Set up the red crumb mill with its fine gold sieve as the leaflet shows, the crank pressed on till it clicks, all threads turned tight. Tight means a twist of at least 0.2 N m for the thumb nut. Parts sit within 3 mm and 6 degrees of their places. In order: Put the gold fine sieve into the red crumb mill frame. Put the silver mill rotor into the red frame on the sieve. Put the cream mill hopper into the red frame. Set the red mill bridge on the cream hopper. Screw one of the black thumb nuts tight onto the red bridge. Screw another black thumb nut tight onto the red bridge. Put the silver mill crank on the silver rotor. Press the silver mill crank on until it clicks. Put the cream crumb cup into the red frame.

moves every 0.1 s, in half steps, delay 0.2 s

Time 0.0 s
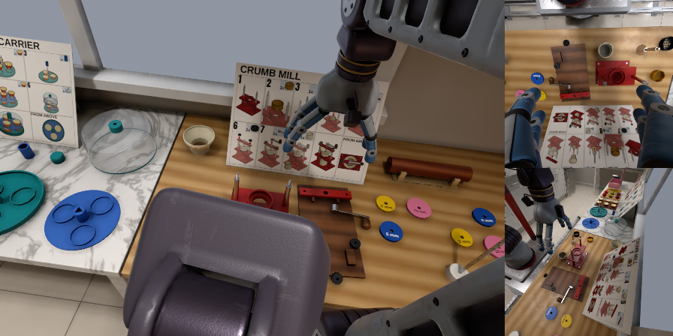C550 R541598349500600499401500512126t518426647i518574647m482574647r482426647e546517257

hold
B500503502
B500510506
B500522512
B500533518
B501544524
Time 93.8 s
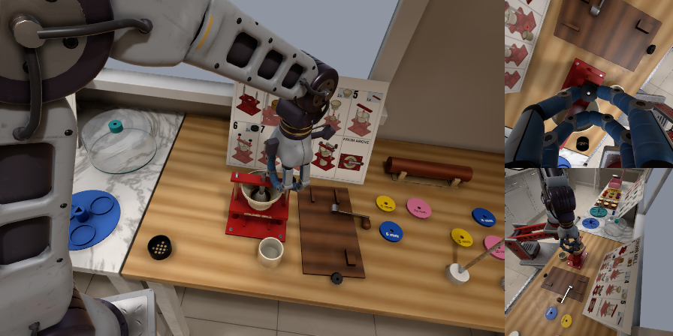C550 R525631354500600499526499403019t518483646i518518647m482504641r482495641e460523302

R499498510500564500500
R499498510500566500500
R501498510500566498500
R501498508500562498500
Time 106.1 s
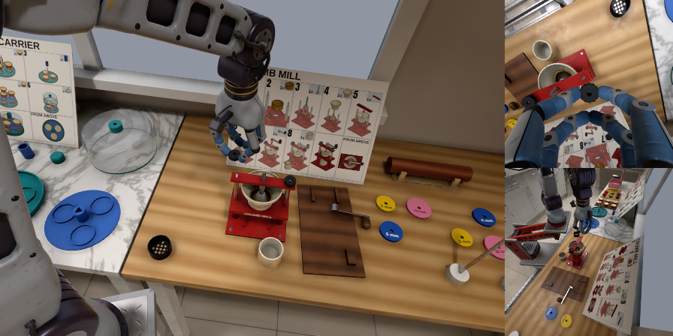C550 R499621366500600501406500533020t518483646i518519646m482506642r482495642e446519298

R500522502500468502500
R500512500500488500500t501514494i500478491m500491496r500509496
Rt501509497i499486495m500498499r500502500
Rt500507498i499489497m500501501r500499501
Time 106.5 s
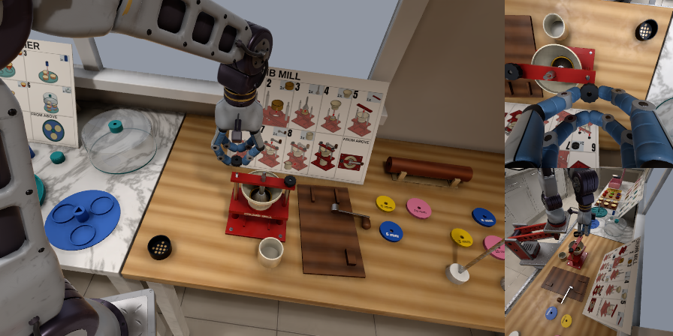C550 R499626367500600500400500498020t518483646i518519646m482506642r482495642e448520300

hold
Rt500508497
R500502498i500488496m500499499
R501504494
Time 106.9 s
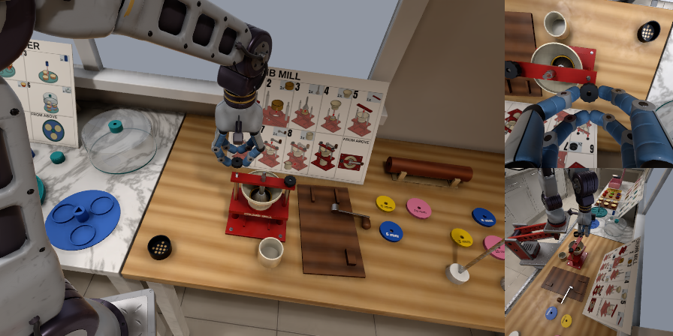C550 R499626367500600499400500498021t518482646i518520647m482508643r482493643e448520300

R501506492
R501506490
R501506490
R501504490
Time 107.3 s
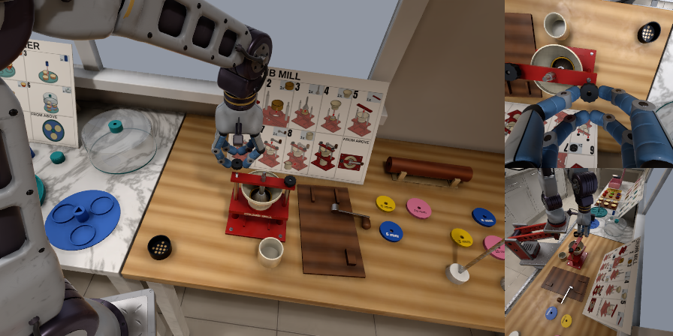C550 R499627365500600499400500498021t519482646i518520647m482508643r482493643e448519300

R501506492500494500500
R499506494500488500500
R496506496500478500500
R494506497500464500500
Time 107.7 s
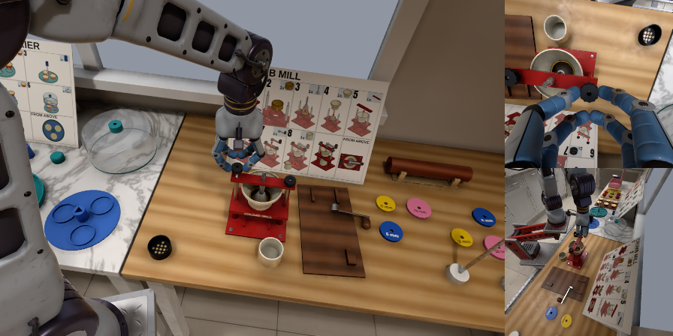C550 R499628364500600500400500496021t519482646i518520647m482508643r482493643e448519299

R492508499500454500500
R492508499500448500500
R492506497500446500500i500487495m500498499r500502499
R492506497500448500500i500488496m500499500r500501499
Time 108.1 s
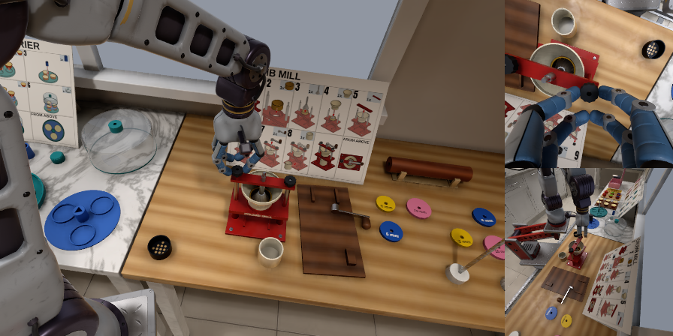C550 R498629363500600500405500470021t519482646i518520647m482508643r482493643e447519299

R492506497500454500500t500509497i500485495m500497499r500503499
R494508497500464500500t500508497i501488496m500499500r500501500
R496506498500478500500
R498502500500490500500i501488496
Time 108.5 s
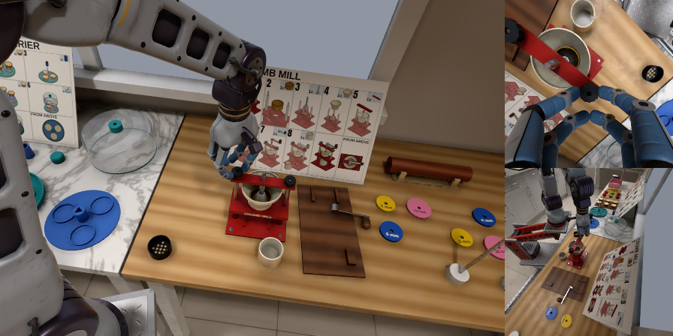C550 R497631363500600500420500439021t519482646i518519646m482507643r482493643e447519299

R500502500i501487496m500498499r500502499
Rt499511496i501484494m500495497r500505497
Rt499508497i501488496m500499499r500501499
R500500500500502500500t500510496i501484494m500496498r500504498
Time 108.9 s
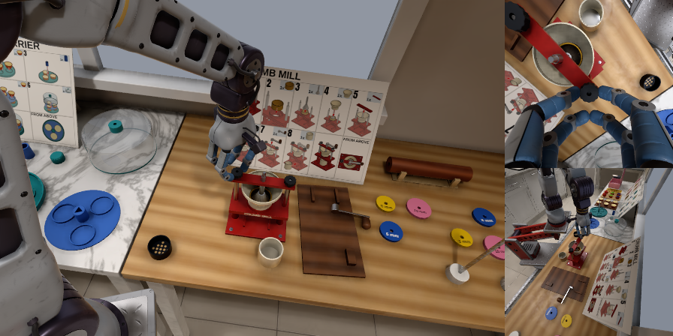C550 R496631362500600500425500434021t519482646i518519646m482507643r482493643e447519299

R500502500500508500500t500512495i501482493m500493497r500506497
R502502500500522500500t500514495i501479492m500491496r500509496
R506502503500558500500t500508497i501487496m500499500r500501500
R512500503500594500500t500510496i501485495m500497499r500503499
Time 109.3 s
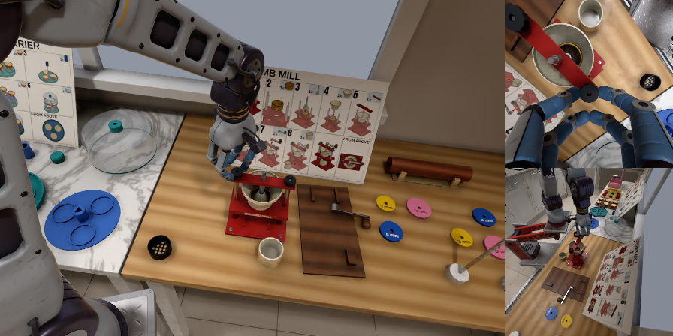C550 R496631362500600500423500437020t518482646i518519646m482506642r482494642e447519299

R516502504500616500500t500513495i501483493m500494497r500506497
R518502500500620500500t500515494i501481492m500491495r500509495
R519502496500620500500t500517493i501478491m500489494r500511494
R517500494500620500500t500519492i501476489m500487493r500513493
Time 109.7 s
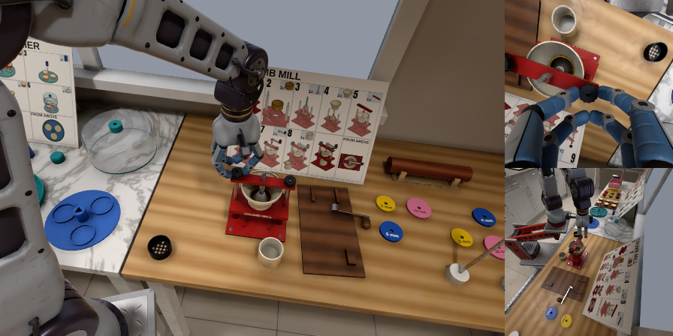C550 R499631363500600499400500496021t518482646i518518646m482506642r482494642e448520300

R515500490500620500500i501476490
R513500487502620500500i501476490
R510500485502620500500t501515494i501479492m500491496r500509496
R506500483500620500500t501517493i501477490m500489495r500511495
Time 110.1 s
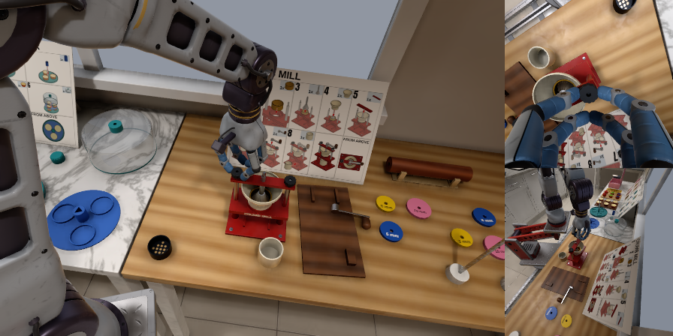C550 R502631362500600499430501571020t518482646i518518646m482506642r482495642e450520300

R502500482500620500500i501475489m500488494r500512494
R500500482500620500500i501475489
R496500481500620500500i501475489
R492500483500620500500
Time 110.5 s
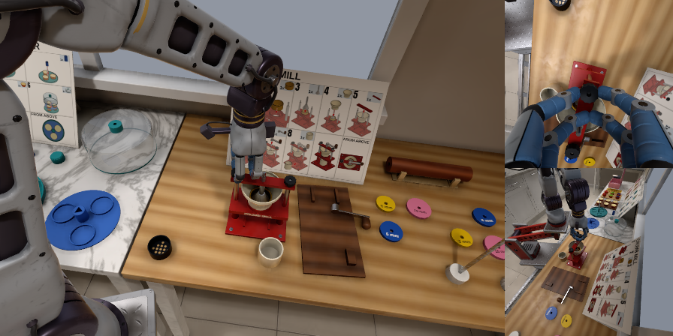C550 R504631358500600499506501600020t518483646i518519646m482506642r482495642e449519298

R489500487500620498500
R487500489500620498500
R485500492500620500500
R483500494500620500500t500516493i501478490m500490495r500510495
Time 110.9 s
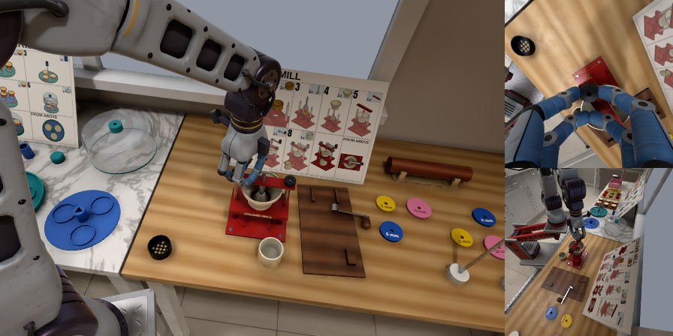C550 R502631355500600499578500563020t518482646i518519646m482506642r482495642e447519296

R482500498500620500500t500518493i501475489m500488494r500512494
R482500502500620498500t500515494i501479491m500491496r500509496
R483500506502620500500t500517493i501476490m500489495r500511495
R485500508502620500500t500518492i501475489m500487494r500512494
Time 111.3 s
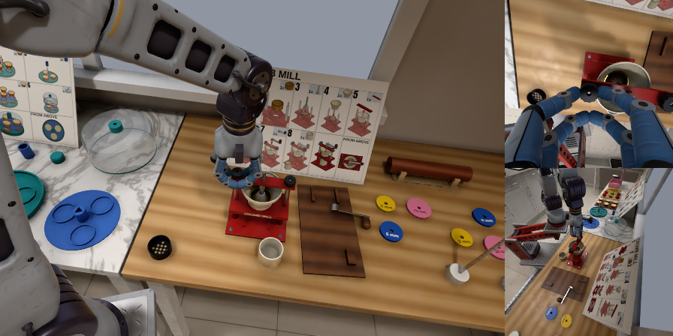C550 R498631354500600499599500484020t518482646i518519646m482506642r482495642e445518295

R487500513500620500500i501475489
R490500515500620500500t500516493i501478491m500490495r500510495
R494500515500620500500t500518492i501475489m500488493r500513493
R496500516500622500500i501475489
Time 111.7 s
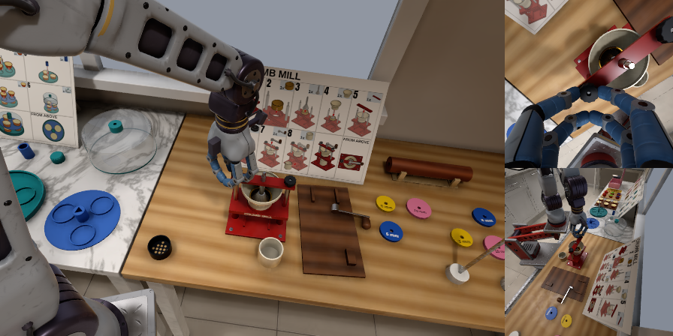C550 R495631356500600499555499416020t518483646i518519646m482506642r482495642e445518295

R500500518500622500500i501475489
R502500516500612500500i501475489m500488494
R503500508500574500500i501476489
Rt500512495i501483494m500495498r500505498
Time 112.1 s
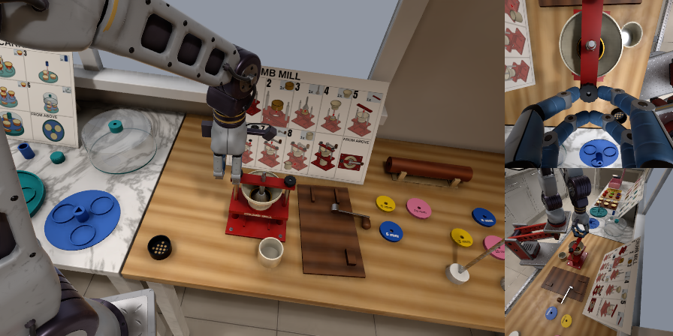C550 R495631360500600500474499403020t518482646i518518646m482506642r482495642e446519297

R500500500500506500500t500514494i501481492m500492496r500508496
Rt500516493i501478491m500490495r500510495
Rt500518492i501476489m500487493r500513493
R498500498500496500500t500509497i501487496m500493497r500507497
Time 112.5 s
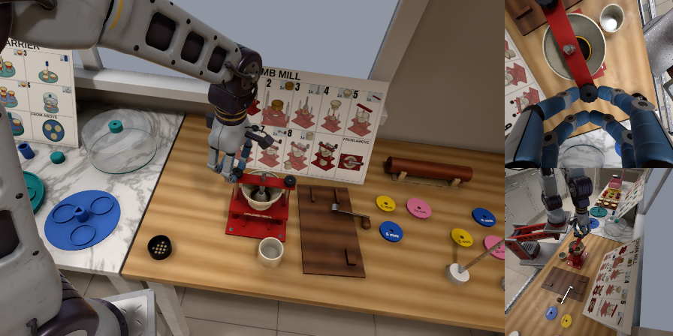C550 R495631361500600500453499412020t518482646i518518646m482506642r482495642e446519298

R498500498500488500500t500499500i500500501m500500501r500500501
R497496494500462500500i500501500m500501500r500499500
R497490488500422500500t500499500m500501500r500499500
R498484484500392500500i500501499m500501499r500499499
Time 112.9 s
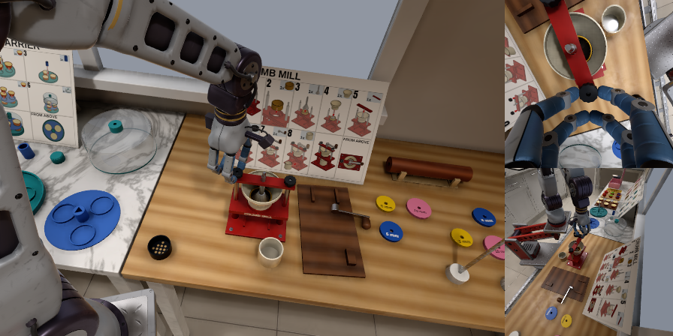C550 R495631360500600500464499407023t518480646i518520647m482507643r482493643e445519297

R502482482500382500500t500500499m500501500r500499500
R506488483498380500500t500498500i500503500m500503500r500497500
R508494483498380500500i500502500m500508502r500492502
R510498485500380500500t500499501m500511503r500489503
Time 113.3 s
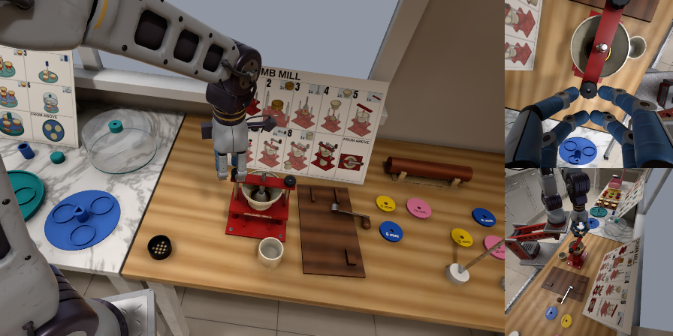C550 R495628357500600499540500408026t518479646i518521646m482509643r482492643e444518294

R513498487500380500500m500510503r500489503
R517500492500380500500m500507502
R519500496498380500500m500504501r500496501
R518500500500380500500r500498501
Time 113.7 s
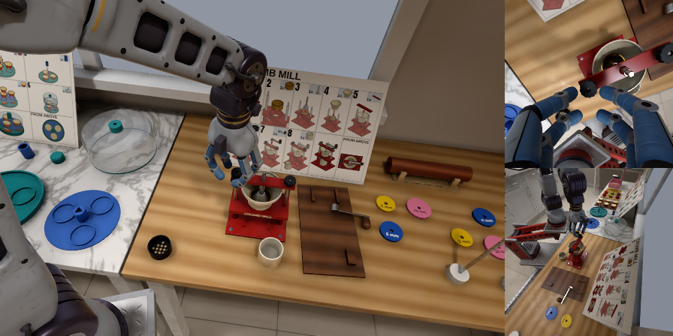C550 R498628354500600499595500468028t518478647i518522646m482520646r482480646e444518293

R518500504500380500500r500498501
R517500506500380500500
R515500510498380500500
R513500511498380500500
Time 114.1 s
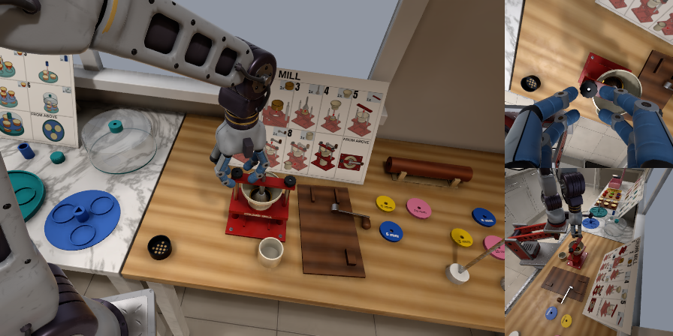C550 R501628355500600500587500549028t518478647i518522646m482521646r482478647e446518294

R510500515500378500500
R506500517500378500500
R502500518500380500500
R500500518498380500500
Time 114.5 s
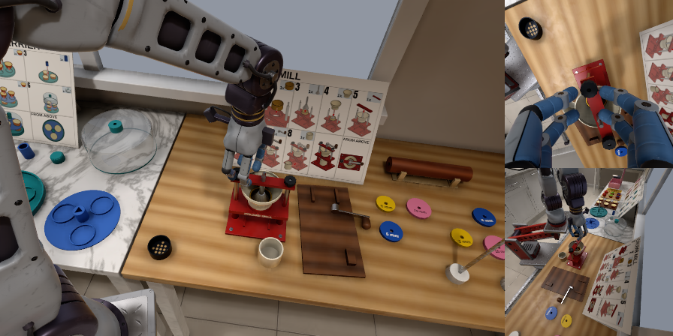C550 R503628358500600500521500598028t518478647i518522646m482521646r482478647e448519297

R496500518498380500500
R492500517500380500500
R488500515500380502500
R487502511500380502500
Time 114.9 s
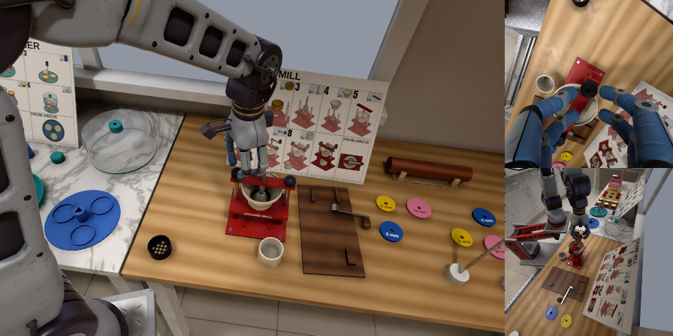C550 R503628361500600499442501581028t518478647i518522646m482521646r482478647e448519299

R483506508500380500500
R481508504500380500500
R482510502500380500500
R482512498500380500500
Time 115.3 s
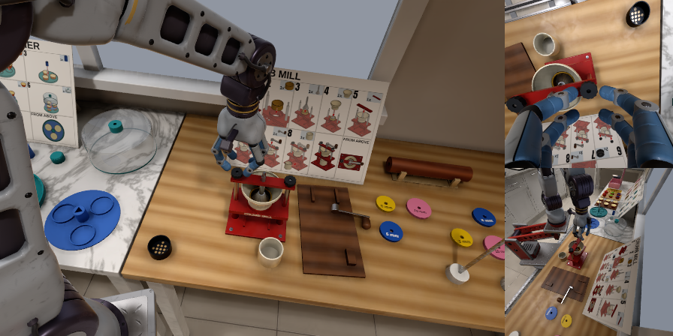C550 R499629363500600499401500511028t518478647i518522646m482521646r482478647e448519299

R483510494500380500500
R487508493500406500500
R494504495500450500500
hold
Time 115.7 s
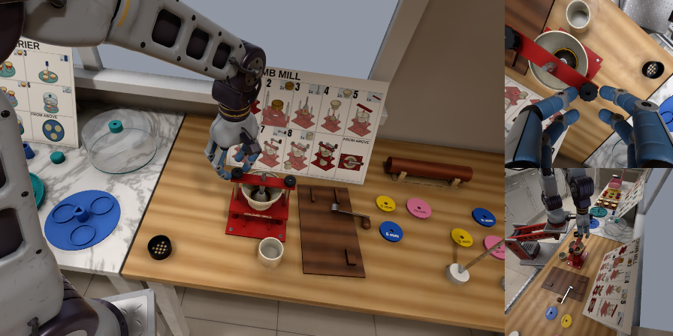C550 R496631362500600499418500443028t518478647i518522646m482521646r482478647e447519299

R500500500
R500500500500500500500
hold
R500500500
R500500500500502500500t500503500i500499501m500499501r500502500
R500500500500508500500t500506500i500496501m500496501r500506500
R502500502500522500500i500495500m500495500
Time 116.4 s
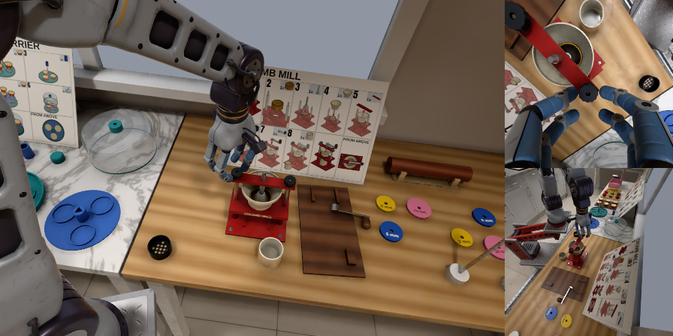C550 R496631362500600499426500433027t518479647i518522646m482522646r482478647e446519298

R508500505500558500500t500502499i500497499m500498499r500502499
R514500505500594500500t500509496i500489496m500489496r500510496
R518500504500616500500t501517493i500479491m500480491r500520491
R518500502500620500500t501524489i500469484m500471485r500529485
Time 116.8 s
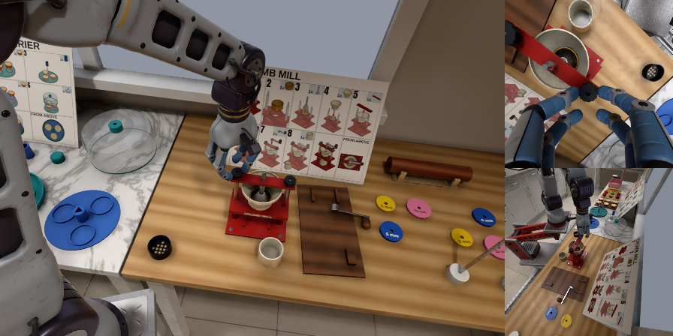C550 R497631363500600499407500464022t518481647i518519647m482516646r482484646e447519299

R517500496500620500500t501528485i500463479m500473483r500527483
R517500494500620500500t500526487i500466482m500480488r500520488
R515500490500620500500t500525489i500468484m500481490r500519490
R511498487500620500500t500524490i500468485m500482491r500517491
